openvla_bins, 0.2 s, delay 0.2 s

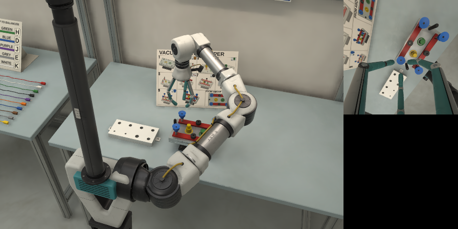R 48 -56 1566, 2 73 68, -30 66 -69, 44, tips 0 -28 200, 25 15 199, -25 15 200. Base. Camera 1246, -2 -73 -68

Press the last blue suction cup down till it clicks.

127 128 128 128 128 128 64 128 128 128 128 128 128 128 128 128 128 128 128
